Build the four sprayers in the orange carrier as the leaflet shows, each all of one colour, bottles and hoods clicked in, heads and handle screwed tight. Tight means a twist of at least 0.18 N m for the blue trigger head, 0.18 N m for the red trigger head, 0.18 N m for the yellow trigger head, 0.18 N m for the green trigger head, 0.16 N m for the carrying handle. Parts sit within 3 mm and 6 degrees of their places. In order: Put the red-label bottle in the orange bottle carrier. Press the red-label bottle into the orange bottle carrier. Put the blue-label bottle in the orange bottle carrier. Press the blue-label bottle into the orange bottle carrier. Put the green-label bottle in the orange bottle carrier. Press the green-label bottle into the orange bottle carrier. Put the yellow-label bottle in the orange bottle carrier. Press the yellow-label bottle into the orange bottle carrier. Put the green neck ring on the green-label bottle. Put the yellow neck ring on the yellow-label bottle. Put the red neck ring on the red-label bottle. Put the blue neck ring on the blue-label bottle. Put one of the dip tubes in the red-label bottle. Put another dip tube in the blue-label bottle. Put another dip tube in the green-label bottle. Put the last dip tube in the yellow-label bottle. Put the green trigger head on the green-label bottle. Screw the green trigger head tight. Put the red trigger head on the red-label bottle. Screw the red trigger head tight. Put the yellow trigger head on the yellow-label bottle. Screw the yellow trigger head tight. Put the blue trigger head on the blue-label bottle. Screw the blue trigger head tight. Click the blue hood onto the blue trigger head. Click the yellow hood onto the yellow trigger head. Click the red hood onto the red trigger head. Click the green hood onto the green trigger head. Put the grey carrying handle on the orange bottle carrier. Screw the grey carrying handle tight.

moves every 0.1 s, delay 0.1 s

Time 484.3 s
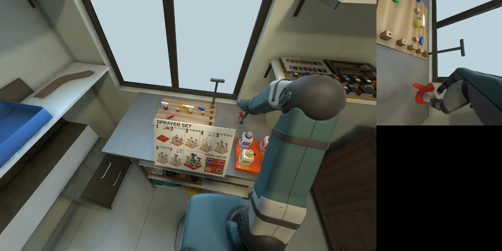C552 R587660397552582522462500593002t515534624i517558626m507545563e558550301

R536491459499509500500
R535489458500510500500
R534488457500510500500
R533487456499510500500
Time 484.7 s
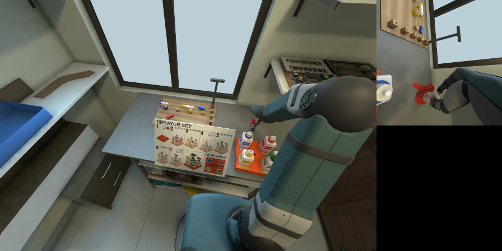C552 R601656380554583515475499597002t515534624i517558626m507545563e561545291

R532487457499510499500
R529489461499509499500
R522495470499507500500
R515502481499505500500t503516495
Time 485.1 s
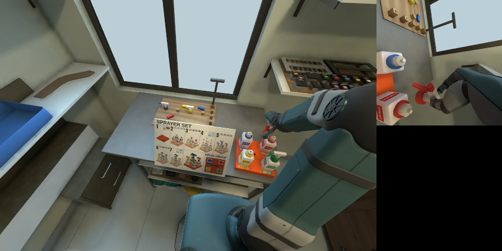C552 R613651363556583507488500599002t515534624i517558626m507545563e561540280

R509503491
hold
hold
R500500499
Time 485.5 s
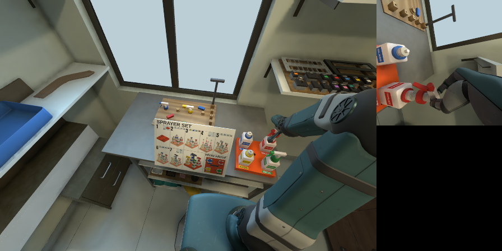C552 R617651358556583504492500600002t516534624i517558626m507545563e561540278

R501501500
R503506502497501503500
R505511505493502506500
R505514506493502506500
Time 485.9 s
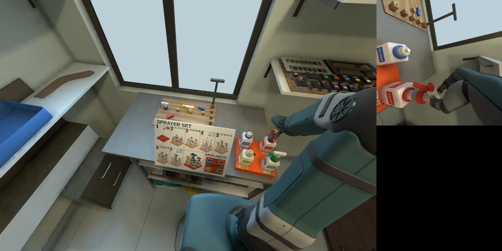C552 R618653358554584501493503600002t516534624i517558626m507545563e562540279

R503512504495501504500
R500507500498501502500
R498504497
R497503496505500497500
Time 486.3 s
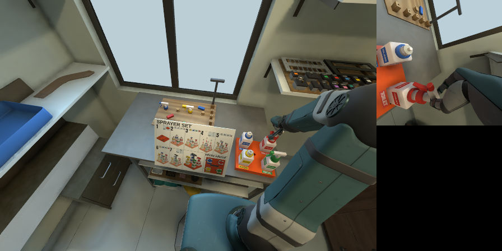C552 R618658359549587495495509599002t516534624i517558626m507545563e565542283

R496503495508499494500
R497503496508499494500
R498504497506500496500
R499504499503500498500
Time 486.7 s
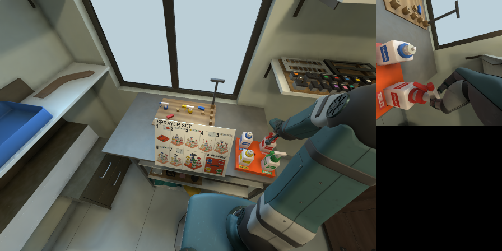C552 R617659358555583503494500600002t516534624i517558626m507545563e565542283

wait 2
Rt502512496i502487495
Rt500504499i500496499
Rt500499500i500501500
Rt500497500i500503500
Rt501495500i500504500
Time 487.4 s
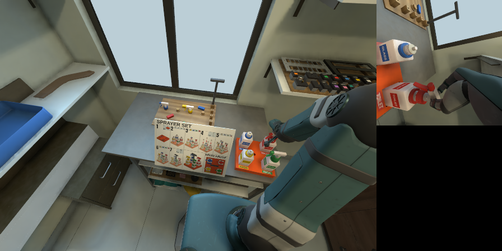C552 R617659357556583505494498600005t515533625i516560626m507545563e565542283

Rt500493500i499507499m500499505
Rt500496500m500499504
Ri499503500m500499507
Rm500500504
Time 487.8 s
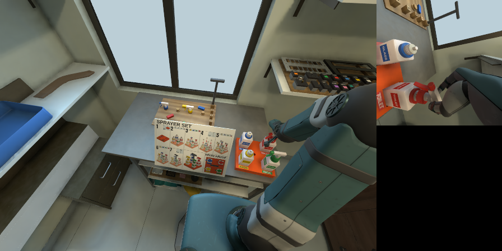C552 R617659357556583505494498600013t516527624i516566625m507544567e565542283

Rm499501504
Ri500499500m500500502
Rm500500502
Rm500500502
R500498500m500500502
R500490499
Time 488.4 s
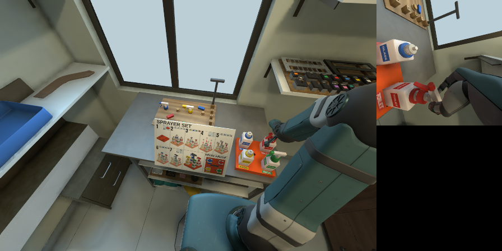C552 R617659357556583505494498600013t516527624i515566626m507544572e565542283

R500482499t499505500i500494500m500500501
R500482498500502502500
R499488497501505505500t500505500i501493500
R499494496501508508500t500505500i501493500
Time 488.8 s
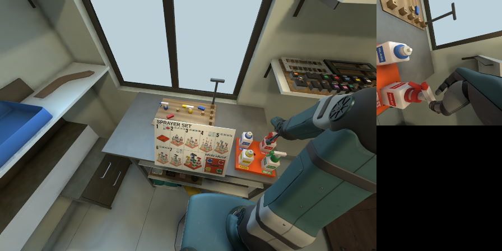C552 R617654357555583504495498600008t515531625i515562626m507544574e563540279

R499498494501510511500t500505500i501493500
R499498492501512512500t500505500i501493500
R499499492502512512500t500505500i500495499
R499499492502512511500t500505500i500496499
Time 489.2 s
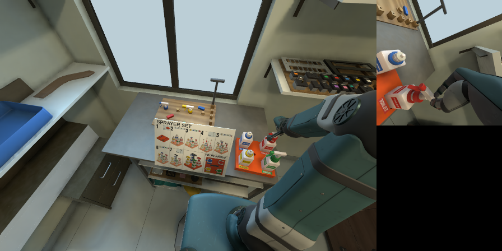C552 R616652354543590499509497600000t515536625i516554626m506544574e561539276

R499500492501513511500t500505500
R499500492501513512500t500504498i500497499
R499500492501513511500t501505498i501495498m500500498
R499499493501511509500m500500497
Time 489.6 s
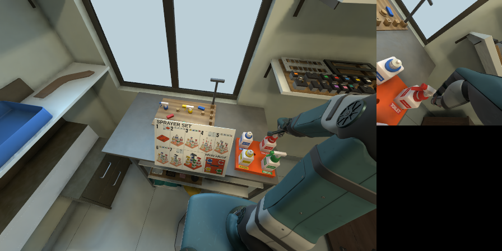C552 R615653351526596495528497596000t515540625i517552626m506544574e561538274

R499500494501509508500m500500497
R499505496500506505500t500504499m500500497
R499511499
R499514501500500500500m500500498
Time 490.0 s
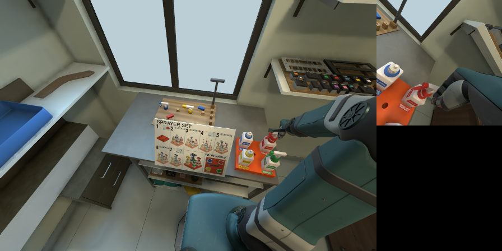C552 R614653348515599493541500591000t515540624i517551625m507544570e561538274

R499513501
R499508500i501496499
hold
hold
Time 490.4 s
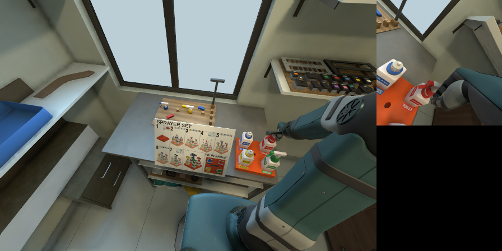C552 R613658348514599493541500591000t515540624i517551625m507544568e563540277

Rt500503499i500496499
hold
R496501502500499500500
R492501505500497500500
R489501509500496500500
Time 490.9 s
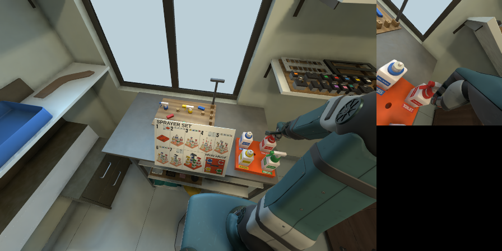C552 R612658349515599494540500592000t515539625i517550625m507544568e563540277

R488500514500496500500
R489500521500495500500i501498499
R492500527500495500500
R500501530t500502499i501500500
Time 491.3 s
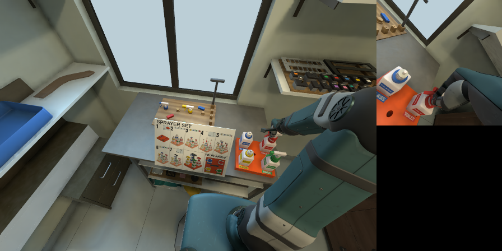C552 R608658356515599494534500594000t515538625i517549625m507544568e562540280

R509501529t500502499i500502500m500500502
R518500524501501500500m500500503
R525500518501503500500t501504498i500501500
R529500508500504500500
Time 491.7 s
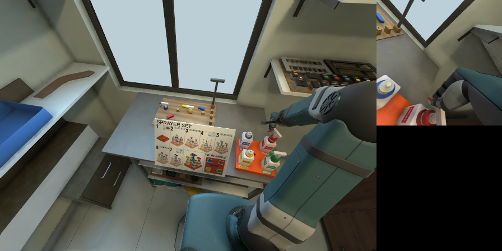C552 R613659367515599495533500594000t515537625i518549625m507544571e566544286

R530500498500505500500m500500499
R528500488500506500500t500510497i500495498
R525500480501506500500t501516495i502489495m500500497
R518501474501506499500t501518494i502487494m500500497
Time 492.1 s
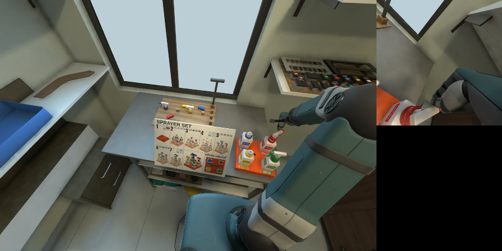C552 R625659365514599493540501591000t515538624i518548624m507544570e571546288

R509501470500505500500m500500497
R499500469500504500500t502515495i500490496m500500497
R491500470t503514496i502492497m500500497
R482501475t502511497i500495498m500500497
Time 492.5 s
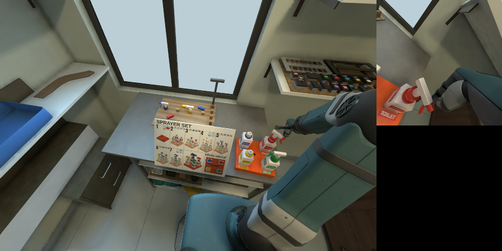C552 R627659353514599493547500588000t514539624i521547624m507544566e570544283

R476501482499498500500t501502499i496502500m500501498
R472501492499495500500t501501499i498502500m500500502
R470500501499494500500t501503499i499500500m500500505
R471500511500493500500t502511497i501493498
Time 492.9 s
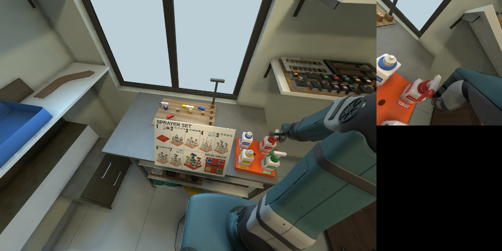C552 R616659347515599493543500590000t514538624i518548625m507544565e565540278

R475501518500493500500t503516495i502488495m500500501
R482501526500494501500t503517494i502486494m500500497
R489501530500495501500
R499500532500496500500t503515495m500500497
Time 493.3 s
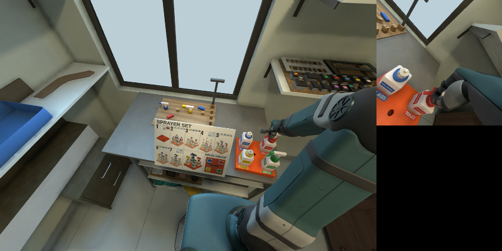C552 R608660355515599494534500594000t513541624i518548625m507544566e563540280

R508500530t504514495i503487494m500501498
R517500525500501500500t504506498i502495498m500500497
R524501518500503500500t503502499i501500500m500501498
R529501509501504500500i501500500m500500501
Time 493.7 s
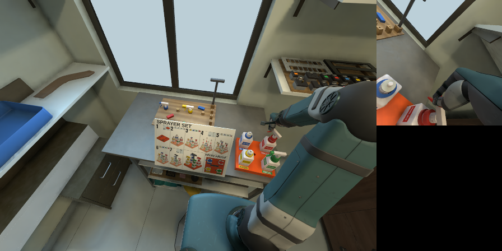C552 R613660366515599494533501594000t512540624i518549625m507545563e566544287

R531500500501505500500t502505498i500497498m500499504
R529500490500506500500t502511496i501490496
R525500482500506500500t503515495i502485494m500500501
R518501475500506500500m500501498
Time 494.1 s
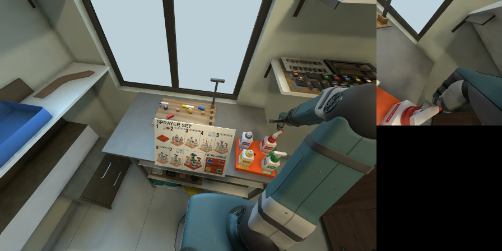C552 R624660365514599493540501592000t513541623i518550625m507544566e571547289

R511500470501505499500t504514495
R501500469500504499500m500501498
R492501470500503500500
R483501475500501500500t504506498i502494498m500500497
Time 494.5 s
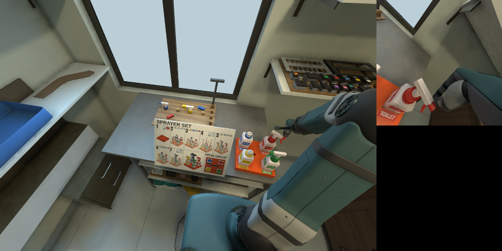C552 R627660354514599493546500589000t512542623i517549625m507545564e571544284

R476500481500498500500t503501500i501499500m500500499
R472500490499496500500t503500499m500499502
R471501498499495500500m500499504
R476501505499495501500t502506498i501492497m500499504
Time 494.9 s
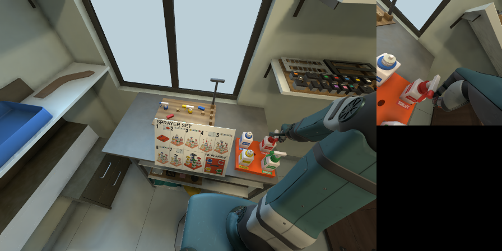C552 R617660347515599493543500590000t513540623i518551626m507545564e566541278

R483500509500496500500t503513496i502487495m500500501
R490500509500497500500t503515495i501486494m500501499
R495500506m500501498
R499498502m500500498
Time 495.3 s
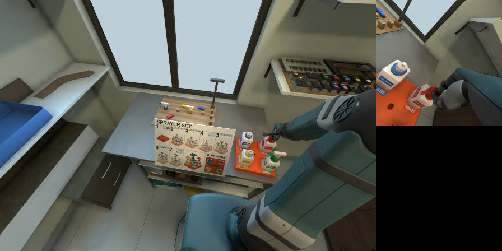C552 R611660350515599494538500592000t512545622i523545624m507545565e563540278

R502495499t504505498i496497498
R503487497500501500500t503501500i495501500m500500498
R503481498t503498501i497503501m500501498
R505485503t504492502i498506502m500500501
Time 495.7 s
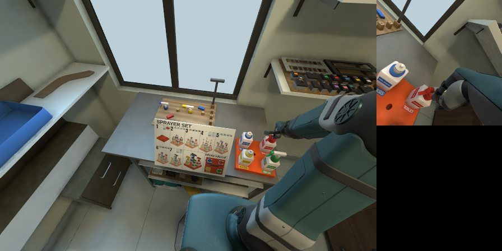C552 R611657349515599494539500592000t509548620i519544623m507545563e562539277

R506495507499499499500t505482503i499518504m500498507
R507500510499498499500t504476503i498526503m500499507
R507500510500498499500t504478503i499525503m500500506
R507499510500498499500t501489501i498513500m500500506
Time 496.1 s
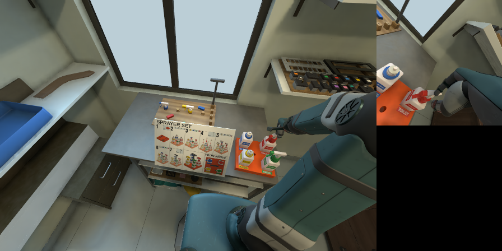C552 R614654352516598493538500593010t513529624i518564627m507544569e562539276

R507500510500498499500t501496500i499504499
R507500510500498499500
R506500508
R503500505500499499500i499500500
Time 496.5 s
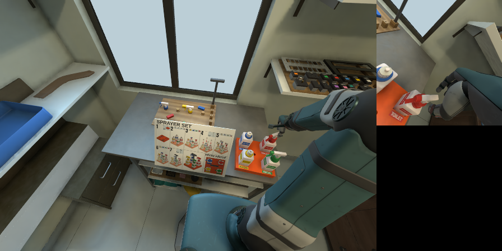C552 R617654357518598493535500594020t514522624i516571626m507543574e564541279

R501500502t502500501i499499500
hold
hold
R500506500500499499500t500501500
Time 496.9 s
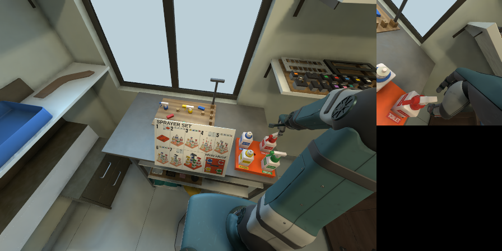C552 R618654358518598493535500594020t515522625i516571626m507543574e565541280

R499511500499497498500
R499514500
R500513500
R500509500
